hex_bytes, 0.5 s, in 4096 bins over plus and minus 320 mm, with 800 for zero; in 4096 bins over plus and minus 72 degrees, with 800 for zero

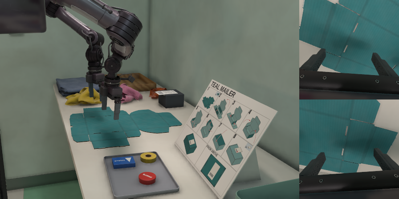R -163 431 1317, -9 100 4, 53 8 -85, 110. L -257 429 1550, 3 100 -4, 58 -5 -82, 105. Base. Camera 535, 0 27 96, 100 -1 0

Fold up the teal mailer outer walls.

80D7858067C68477B20007FF7FE8008008008000BA800800800
